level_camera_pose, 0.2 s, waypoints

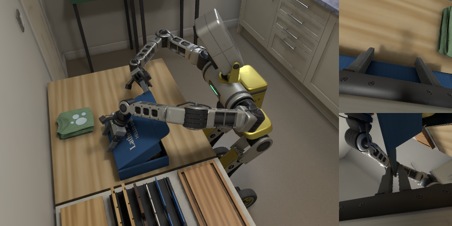R -121 868 984, 34 0 -94, 44 88 16, 13. L -296 984 795, -53 83 -18, -33 0 94, 90. Base. Camera 1052, -2 71 70, 100 2 0
R470717496534500406544588516013 L426746449447583482467500594090 B500500500

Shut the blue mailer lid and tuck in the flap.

R470717495533500406544588516011
